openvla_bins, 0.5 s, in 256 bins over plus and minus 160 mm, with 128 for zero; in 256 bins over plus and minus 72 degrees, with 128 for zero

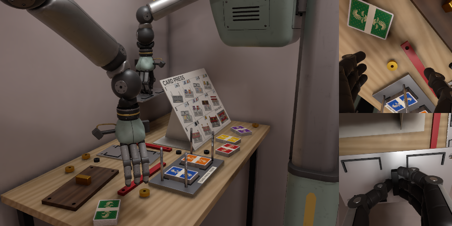R -98 -103 1311, 2 96 27, -50 24 -83, 6, tips 0 -12 144, 23 12 146, 0 11 146, -23 11 146. L -103 152 813, 2 96 28, -33 -25 91, 103, tips 0 61 145, 23 -59 147, 0 -59 147, -23 -60 147. Base. Camera 1250, -2 -96 -27

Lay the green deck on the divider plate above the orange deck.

133 49 86 128 128 128 0 128 128 128 128 128 128 128 128 128 128 128 128 89 155 73 128 152 135 208 128 128 128 128 128 128 128 128 128 128 128 128 128 128 128
